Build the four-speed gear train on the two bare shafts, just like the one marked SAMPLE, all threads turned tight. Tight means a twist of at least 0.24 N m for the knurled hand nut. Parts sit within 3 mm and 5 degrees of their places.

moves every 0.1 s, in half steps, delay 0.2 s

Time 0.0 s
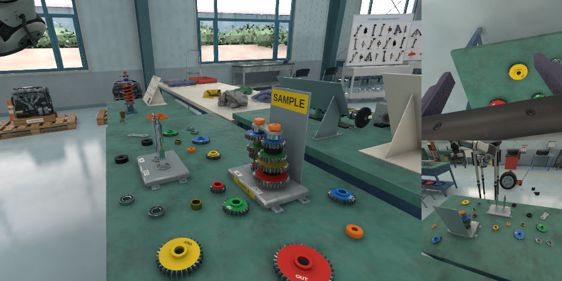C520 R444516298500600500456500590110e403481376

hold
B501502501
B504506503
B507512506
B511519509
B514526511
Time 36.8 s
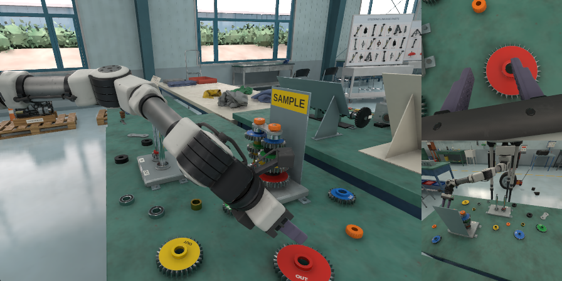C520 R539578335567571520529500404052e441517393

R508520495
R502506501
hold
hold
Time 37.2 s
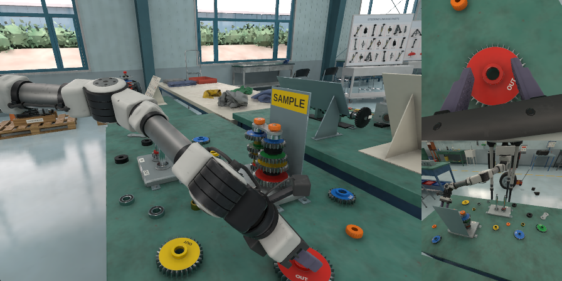C520 R542585330568571519527501404052e441523383

hold
R502498501
hold
R502498501
hold
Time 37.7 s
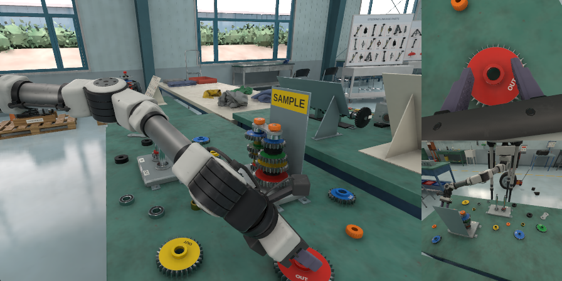C520 R542585330568571519527500404052e442523384

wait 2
R506510502
R508520503
R508526503
R504522501
R502514501
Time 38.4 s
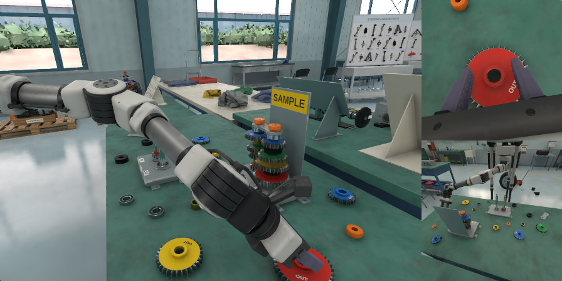C520 R543587331568571519527500404052e441524383

hold
hold
hold
R500500500500500500460
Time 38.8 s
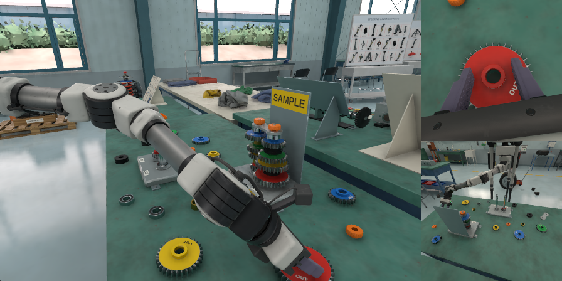C520 R544590331568571519527500404052e441526382

R500500500500500500460
R500500500500500500460
hold
hold
R500500500500500500462
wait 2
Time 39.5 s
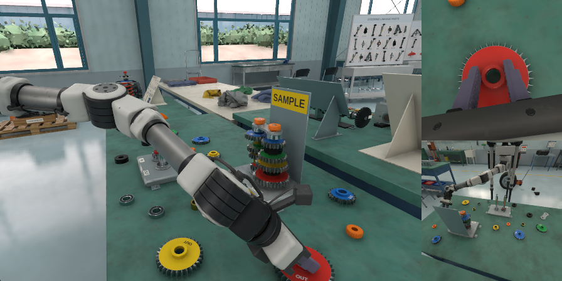C520 R544590331568571519527501404032e441526382

R493486506
R485464518
R469440538
R453424559
R438420575
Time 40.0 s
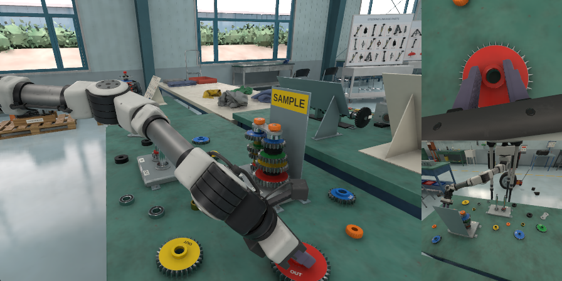C520 R542587333568571519527501404032e441524385

R434426582e478436613
R434434582501498498500e471440602
R433438584e461440601
R431440583e457450595
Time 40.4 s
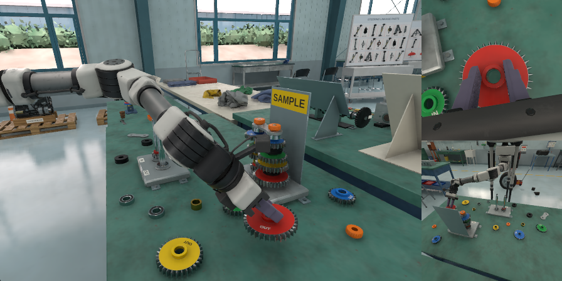C520 R531575346568571519527500404032e439513407

R430440585e449452594
R431440583501498498500e442450588
R433438584e436450583
R433440584e428450580
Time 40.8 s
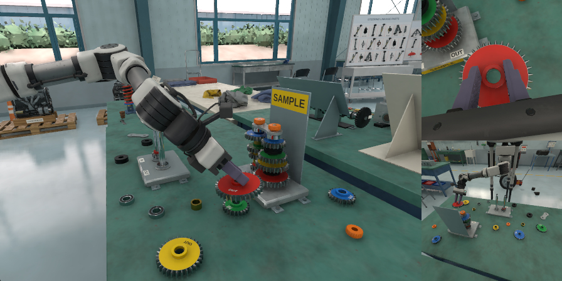C520 R515563365568571520527500404032e430503427

R433440584501498498500e422456578
R433440584e416456573
R433440584501498498500e408462571
R432442586e405494574
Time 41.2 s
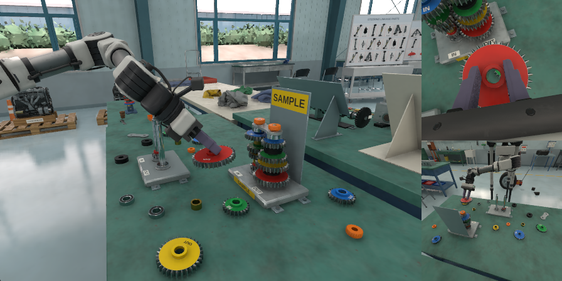C520 R503554380567571520528500404032e416493444

R430444585501498498500e402506571
R430448587e391498565
R430452587e383484553
R427460588e377490546
